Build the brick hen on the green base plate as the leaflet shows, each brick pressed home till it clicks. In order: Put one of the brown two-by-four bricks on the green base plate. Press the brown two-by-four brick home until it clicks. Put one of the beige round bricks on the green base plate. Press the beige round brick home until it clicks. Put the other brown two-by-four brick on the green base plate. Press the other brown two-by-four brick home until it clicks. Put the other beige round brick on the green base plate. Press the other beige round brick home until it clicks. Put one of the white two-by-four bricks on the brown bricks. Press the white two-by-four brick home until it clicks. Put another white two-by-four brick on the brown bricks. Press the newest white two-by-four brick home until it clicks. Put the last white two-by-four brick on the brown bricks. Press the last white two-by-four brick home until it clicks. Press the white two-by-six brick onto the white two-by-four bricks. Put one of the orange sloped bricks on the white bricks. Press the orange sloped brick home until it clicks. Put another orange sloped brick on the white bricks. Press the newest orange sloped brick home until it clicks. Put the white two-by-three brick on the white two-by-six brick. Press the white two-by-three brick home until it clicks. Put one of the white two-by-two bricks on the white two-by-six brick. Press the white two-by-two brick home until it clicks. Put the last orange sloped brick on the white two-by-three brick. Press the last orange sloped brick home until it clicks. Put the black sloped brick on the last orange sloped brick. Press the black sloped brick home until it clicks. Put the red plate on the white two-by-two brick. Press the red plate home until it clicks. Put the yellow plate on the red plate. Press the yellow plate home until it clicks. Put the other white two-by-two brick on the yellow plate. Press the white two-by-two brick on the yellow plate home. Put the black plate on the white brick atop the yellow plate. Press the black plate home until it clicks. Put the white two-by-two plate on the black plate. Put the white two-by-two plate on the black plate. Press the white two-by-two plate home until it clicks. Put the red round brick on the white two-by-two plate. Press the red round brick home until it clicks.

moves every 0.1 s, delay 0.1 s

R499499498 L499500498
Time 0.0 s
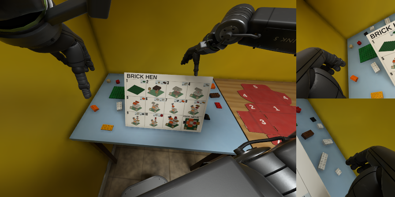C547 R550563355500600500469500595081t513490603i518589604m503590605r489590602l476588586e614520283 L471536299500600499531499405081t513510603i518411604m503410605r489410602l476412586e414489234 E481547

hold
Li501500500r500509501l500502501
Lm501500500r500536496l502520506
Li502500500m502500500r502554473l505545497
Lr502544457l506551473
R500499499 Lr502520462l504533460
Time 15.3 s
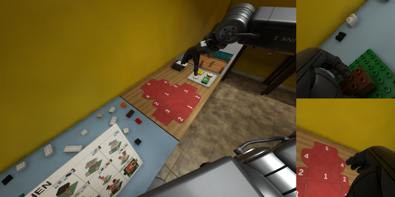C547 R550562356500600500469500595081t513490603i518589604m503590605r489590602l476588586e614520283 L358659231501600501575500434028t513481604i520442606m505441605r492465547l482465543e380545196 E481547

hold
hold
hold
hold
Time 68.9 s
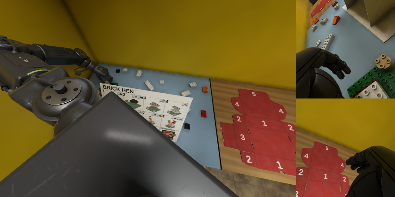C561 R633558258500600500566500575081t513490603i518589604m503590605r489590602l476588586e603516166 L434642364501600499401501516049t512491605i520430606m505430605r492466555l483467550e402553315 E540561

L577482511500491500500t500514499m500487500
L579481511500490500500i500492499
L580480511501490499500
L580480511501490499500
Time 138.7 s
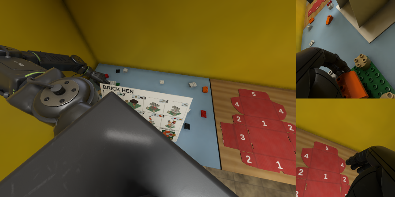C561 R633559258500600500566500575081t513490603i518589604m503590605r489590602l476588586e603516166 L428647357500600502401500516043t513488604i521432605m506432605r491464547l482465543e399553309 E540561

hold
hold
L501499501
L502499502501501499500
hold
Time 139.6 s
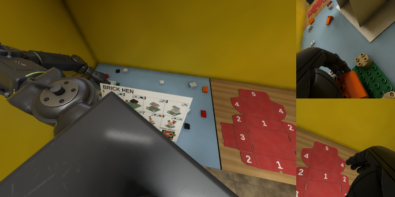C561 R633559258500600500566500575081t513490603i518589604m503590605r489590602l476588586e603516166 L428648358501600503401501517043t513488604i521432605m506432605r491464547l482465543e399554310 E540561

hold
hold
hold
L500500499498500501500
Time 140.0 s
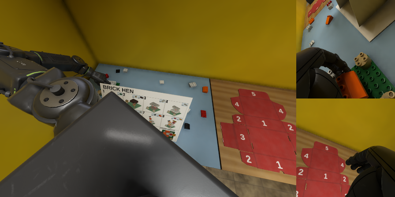C561 R633559258500600500566500575081t513490603i518589604m503590605r489590602l476588586e603516166 L428648358501600503401501517043t513488604i521432605m506432605r491464547l482465543e399554311 E540561

L501500500496500501500
L501501500496500501500
hold
L500501499t500487498
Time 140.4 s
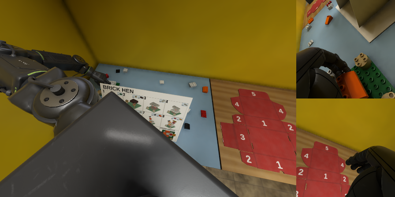C561 R633559258500600500566500575081t513490603i518589604m503590605r489590602l476588586e603516166 L428649358500600499401500517043t513488604i521432605m506432605r491464547l482465543e400554312 E540561

hold
hold
hold
Lt500494500i499503500m500503500
L500499499t501500500i500500501m500501500
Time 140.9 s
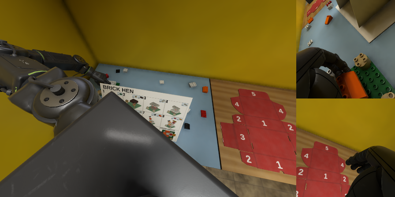C561 R633559258500600500566500575081t513490603i518589604m503590605r489590602l476588586e603516166 L428649358500600499401500517043t513488604i521432605m506432605r491464547l482465543e400554313 E540561

Lt500501500i500499500m500499500
L500496499t500501500i500498500m500498500
L500484499t500502500m500497500
L501471499t500502500i500497500m500497500
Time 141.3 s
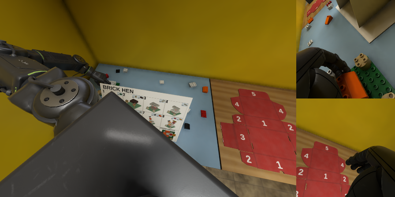C561 R633559258500600500566500575081t513490603i518589604m503590605r489590602l476588586e603516166 L429647357500600499401500517048t513490604i520430605m506430605r491464547l482465543e400554311 E540561

L508473498504500500500t500506500i500495500m500495500r500501503l500501503
L517483497509500499500
L524494497512500498500r500501506l501501505
L526500497513500498500r500501504
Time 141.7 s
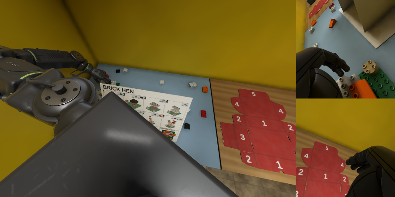C561 R633559258500600500566500575081t513490603i518589604m503590605r489590602l476588586e603516166 L432641357501600506401500517058t513496604i520426605m506425605r491465550l482466546e397551306 E540561

L520504499510500498500r500500503l500500502
L512508500506500499500r500500502l500500501
L505513501l500500501
L502517501
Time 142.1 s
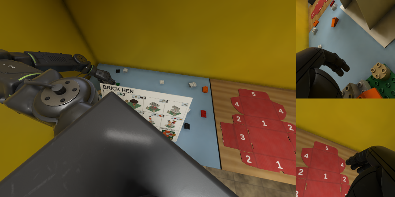C561 R633559258500600500566500575081t513490603i518589604m503590605r489590602l476588586e603516166 L437643358502599514401500517059t513496604i520425605m506425605r491465554l482466548e396552305 E540561

L500516501r500500501
L499513501t500497500
Ll501500501
L499506500t501497501r500501501
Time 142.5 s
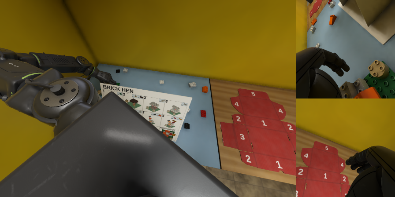C561 R633559258500600500566500575081t513490603i518589604m503590605r489590602l476588586e603516167 L437646359501599515401498516060t511498604i520425605m506425605r491465555l482466549e397553308 E540561

L498487499t503497501
L496469497t503496501l500501500
L486467498t503496501
L476475498t501499500
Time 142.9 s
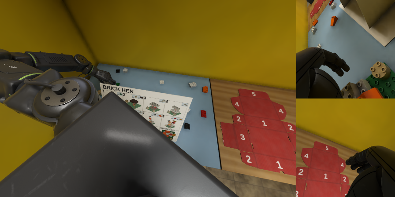C561 R633559258500600500566500575081t513490603i518589604m503590605r489590602l476588586e603516166 L437640357502599514401499517057t513495605i520425605m506425605r491466556l482467550e395550302 E540561

L478488498t500501500
hold
L494499500
hold
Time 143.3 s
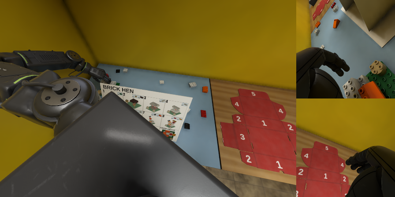C561 R633559258500600500566500575081t513490603i518589604m503590605r489590602l476588586e603516167 L431637358502599514401500517058t513495605i520425605m506425605r491467556l482467550e394550300 E540561

hold
hold
B500500499
B503499490
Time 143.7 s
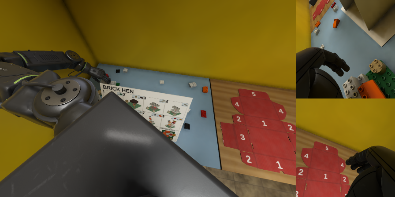C561 R633559258500600500566500575081t513490603i518589604m503590605r489590602l476588586e603516166 L431637358502599514401500517058t513495605i520425605m506425605r491467556l482467550e394550300 E540561

B507498473
B511496455
B514495443
B516495439
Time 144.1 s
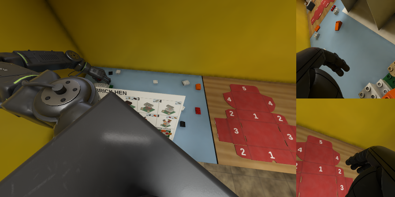C561 R633558258500600500566500575081t513490603i518589604m503590605r489590602l476588586e605516168 L431637358502599514401500517058t513495605i520425605m506425605r491467556l482467550e393550298 E540561

B515495441
B513496451
B508497466
B504499485
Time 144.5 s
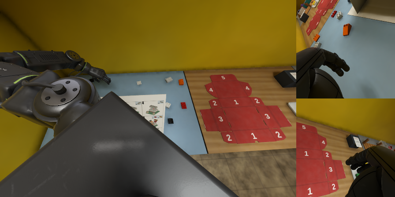C561 R633559258500600500566500575081t513490603i518589604m503590605r489590602l476588586e602516166 L431637357502599514401499517058t513495605i520425605m506425605r491467556l482467550e393550300 E540561

hold
hold
hold
hold
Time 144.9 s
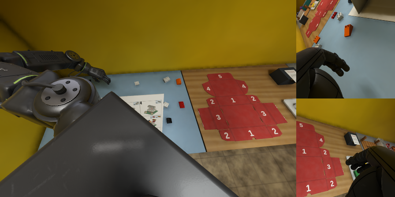C561 R633558258500600500566500575081t513490603i518589604m503590605r489590602l476588586e604516166 L431637358502599514401500517058t513495605i520425605m506425605r491467556l482467550e395550300 E540561

hold
hold
hold
hold
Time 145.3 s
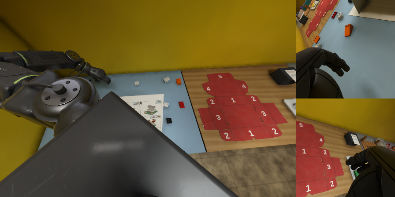C561 R633559258500600500566500575081t513490603i518589604m503590605r489590602l476588586e603516166 L431637358502599514401500517058t513495605i520425605m506425605r491467556l482467550e394550300 E540561

hold
hold
hold
L522490509499492500500t499504500i500497500m500497500
L544481520499484500500
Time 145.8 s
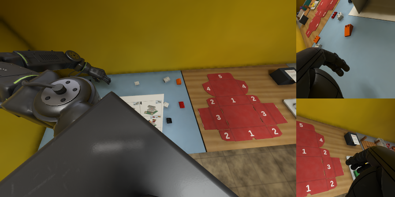C561 R633559258500600500566500575081t513490603i518589604m503590605r489590602l476588586e603516166 L431637358502599514401500516058t513495605i520425605m506425605r491467556l482467550e394550300 E540561

L562474528498477500500
L569471531498475500500t500501500
L572470532498474499500
L573469532499473499500
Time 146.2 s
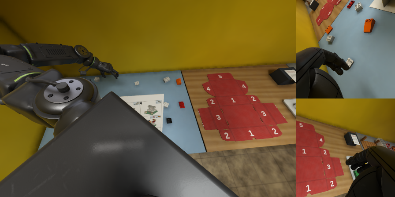C561 R633559258500600500566500575081t513490603i518589604m503590605r489590602l476588586e603516166 L446631365498599512400499497064t512499605i520423605m506422605r491467556l482467550e397547306 E540561

L574469532499473498500
L574469531499473498500
L574470531499473497500
L574471531500473498500
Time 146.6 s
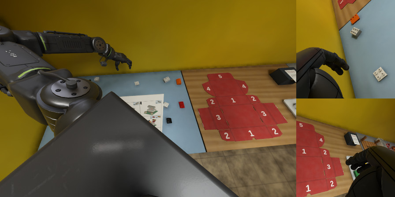C561 R633559258500600500566500575081t513490603i518589604m503590605r489590602l476588586e603516166 L472621376495600508406498465064t513499605i520423605m506422605r491467556l482467550e405546320 E540561

L576477529500472498500
L578486524500470498500
L579500516500469498500
L579513508500469498500e561534542
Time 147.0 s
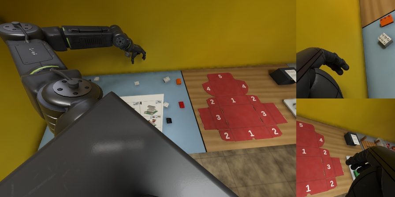C561 R633559258500600500566500575081t513490603i518589604m503590605r489590602l476588586e603516166 L492615383494600505418498443064t513499605i520423605m506422605r491467556l482467550e414553330 E540561

L577525499500470498500e566534537
L575533493501471498500e570535531
L573538490501472498500
L572541488501473498500
